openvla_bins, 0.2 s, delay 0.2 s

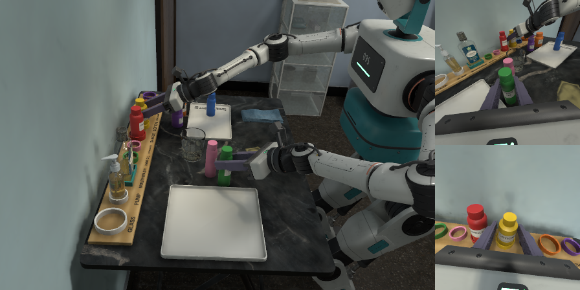R -272 -113 1268, -91 34 23, 0 -56 83, 59. L 19 47 1047, -75 5 66, 58 -43 69, 35. Base. Camera 710, 7 -82 -56

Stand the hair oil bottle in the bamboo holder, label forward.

131 127 127 128 128 128 117 128 126 126 128 128 128 48 128 128 128
